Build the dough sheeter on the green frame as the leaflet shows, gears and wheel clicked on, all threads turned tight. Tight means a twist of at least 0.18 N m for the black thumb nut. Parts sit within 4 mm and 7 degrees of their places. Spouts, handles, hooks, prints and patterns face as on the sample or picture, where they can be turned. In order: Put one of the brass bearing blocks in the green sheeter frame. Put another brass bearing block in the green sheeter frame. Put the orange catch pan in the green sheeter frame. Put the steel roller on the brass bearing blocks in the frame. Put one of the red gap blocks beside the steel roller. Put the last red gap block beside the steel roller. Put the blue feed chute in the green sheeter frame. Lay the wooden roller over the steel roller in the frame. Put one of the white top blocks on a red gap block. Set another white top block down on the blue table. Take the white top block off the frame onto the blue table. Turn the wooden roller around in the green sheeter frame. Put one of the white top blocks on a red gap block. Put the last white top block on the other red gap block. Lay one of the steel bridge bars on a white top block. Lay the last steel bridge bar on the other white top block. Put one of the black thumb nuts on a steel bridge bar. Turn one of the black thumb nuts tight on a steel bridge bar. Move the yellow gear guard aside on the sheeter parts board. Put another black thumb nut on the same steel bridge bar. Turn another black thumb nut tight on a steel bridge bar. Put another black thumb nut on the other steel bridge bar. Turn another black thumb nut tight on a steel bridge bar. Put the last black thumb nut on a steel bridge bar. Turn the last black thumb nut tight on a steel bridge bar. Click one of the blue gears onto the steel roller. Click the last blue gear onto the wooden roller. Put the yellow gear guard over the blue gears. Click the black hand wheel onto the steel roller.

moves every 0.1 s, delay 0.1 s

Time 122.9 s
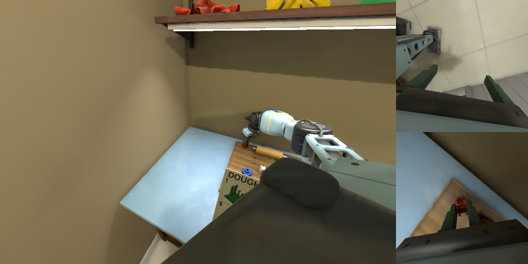C536 R580644419492598519590499543020e591569335 L436760181501600500417501444110e445629166

hold
hold
R500500500500500500492
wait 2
R500493500
R500484500
R500471500500498501500
R499461500499497501500
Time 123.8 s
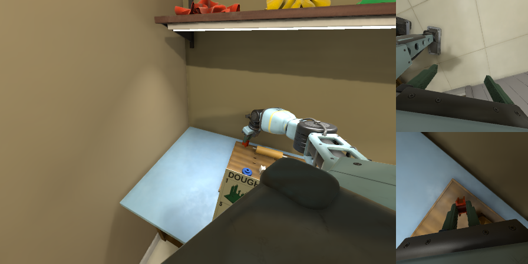C536 R580639419492598519590499543020e593567335 L436760181501600500417501444110e445629166

R500454500499496500500
R501452500500496500500
R505452498500496500500
R508452496500496500500e511481495
R513454493500496500500e513481493
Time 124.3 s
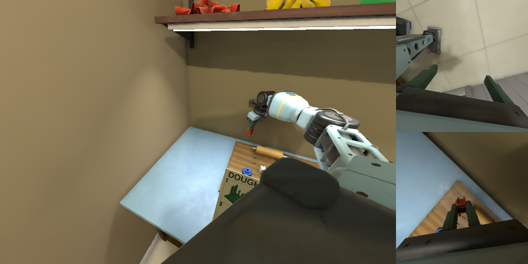C536 R581614419490598518587500550020e598558333 L436760181501600500417501444110e445629166

R518456490499496500500
R521461489499496500500
R521467490500497500500
R516477492500498500500
R510486495500498500500
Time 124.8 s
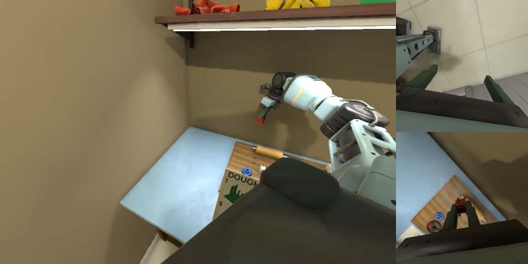C536 R591592413488598518583500556020e605550329 L436760181501600500417501444110e445630166

R504494498
hold
R500500500
hold
B500500499
B498498492
B495495480
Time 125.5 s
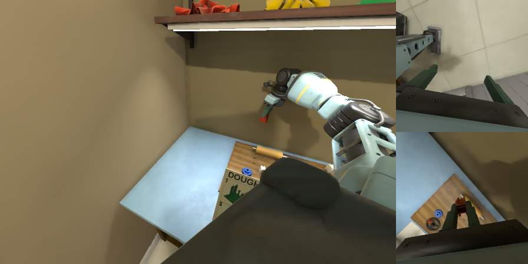C536 R593590412488598517582500557020e607549327 L436760181501600500417501444110e445629166

B491491465
B487488451
B485486441
B483484434
B482483430
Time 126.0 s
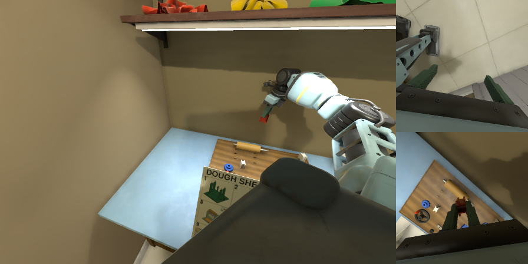C536 R593590412488598517582500557020e611549324 L436760181501600500417501444110e445629167

B481483428
B482484430
B483485436
B486486444
B489489455
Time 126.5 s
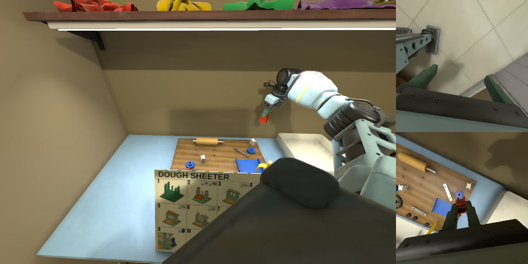C536 R593590412488598517582500557020e606549328 L436760181501600500417501444110e444630166

B492492468
B495496482
B498498491
B499496488
B499492475
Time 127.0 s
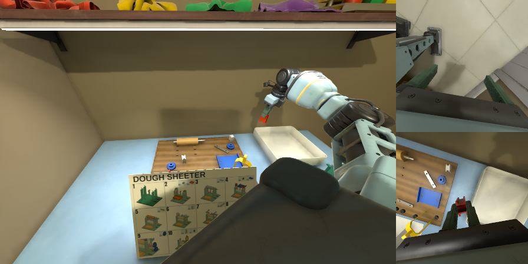C536 R593590412488598517582500557020e608550327 L437760181501600500417501444110e445630167

B497487460
B495482448
B493479438
B493477432
B493476428
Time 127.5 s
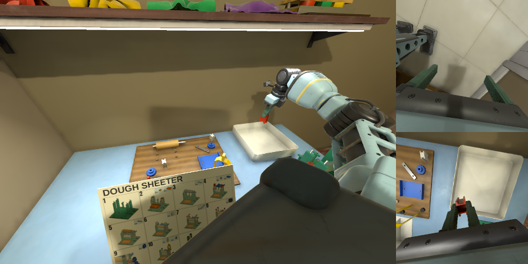C536 R593590412488598517582500557020e607549327 L436760181501600500417501444110e445629166

B492476428
B492477431
B494480437
B495483445
B496486456
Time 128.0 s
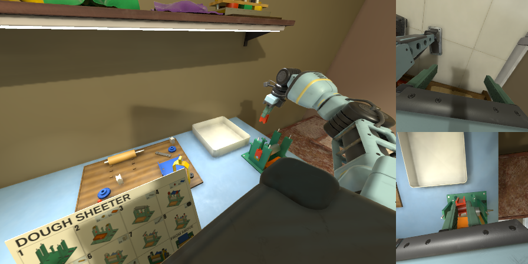C536 R593590412488598517582500557020e606550327 L436760181501600500417501444110e444630166

B497490469
B498494484
hold
hold
hold
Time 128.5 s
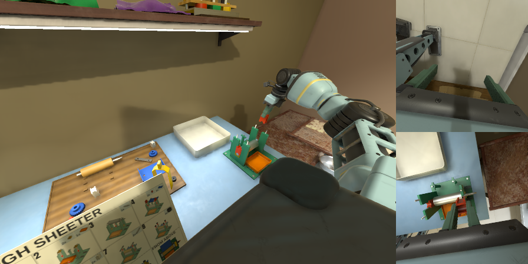C536 R593590412488598517582500557020e606550328 L436760181501600500417501444110e444630166

hold
hold
R501507499
R501515499
R502521499
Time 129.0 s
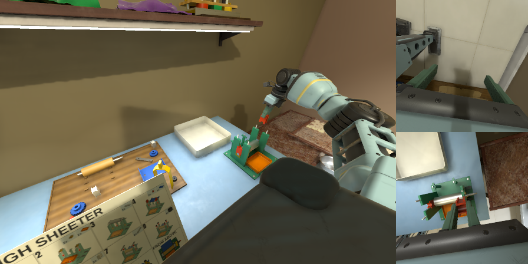C536 R593591412488598517582500557020e607550327 L436760181501600500417501444110e445629166

R502523499
R501519499
R500512499
R500506500
R500504500
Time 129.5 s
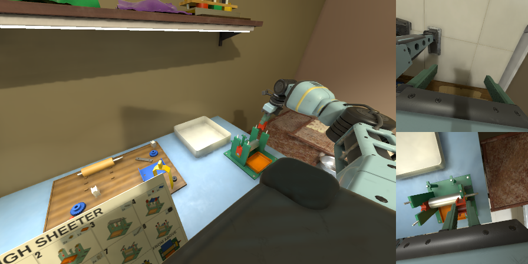C536 R593601412488598517582500557020e609552326 L436760181501600500417501444110e445629166

hold
R500501500
hold
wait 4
R501502500
R502504500
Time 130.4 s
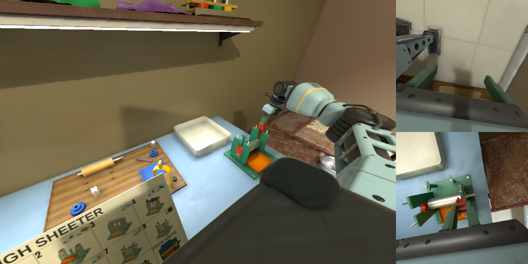C536 R594602412488598517582500557020e609552326 L436760181501600500417501444110e445630166

R502505500
R501505500
R500505500
R500505500
R500505500
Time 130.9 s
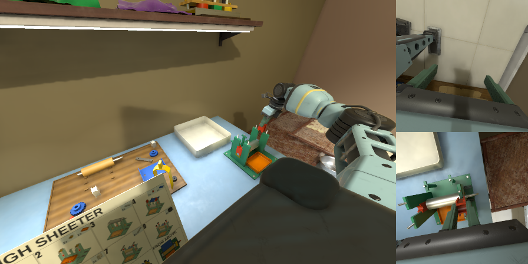C536 R594605412488598517582500557020e609553326 L436760181501600500417501444110e445630166

R500504500
hold
hold
hold
hold
R500508500
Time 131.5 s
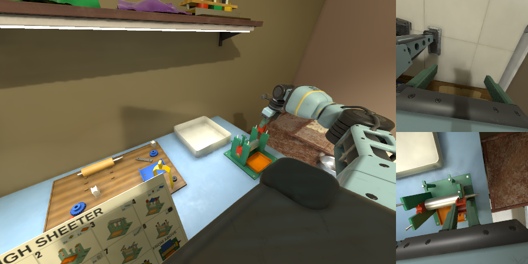C536 R594606412488598517582500557020e609553326 L436760181501600500417501444110e445630166

R500517499
R500526499
R500529500
R499524500
R500515500
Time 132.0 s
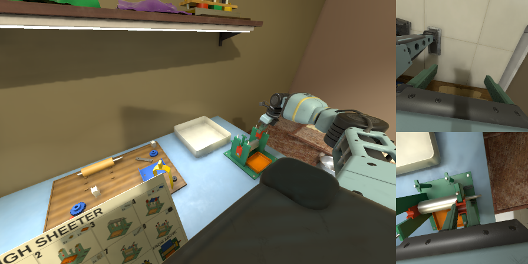C536 R594619412488598517582500557020e608556326 L436760181501600500417501444110e445629166

R500507499
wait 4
R499499500
hold
hold
R499501500
R499503500
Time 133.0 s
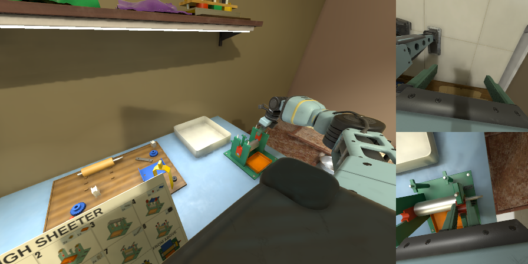C536 R594621412489598517582500557020e608557326 L436760181501600500417501444110e445629166

R499505499
R499506499
R499506499
R499507499
R499509499
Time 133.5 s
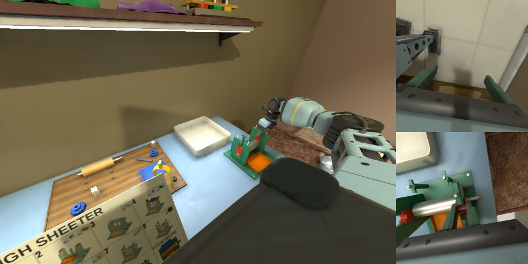C536 R594622412488598518582499557020e608557327 L436760181501600500417501444110e445630166

R499500500
hold
hold
hold
hold
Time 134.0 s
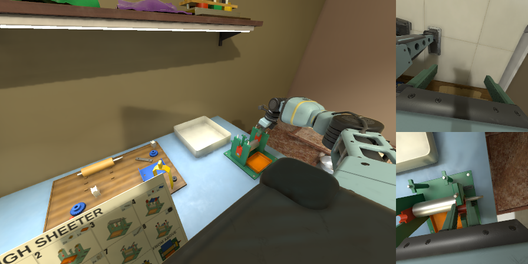C536 R594622412489598518582499557020e607557327 L436760181501600500417501444110e445629166

hold
R498501499
R498504499500499502500
R498506499
R498509499
R499500500
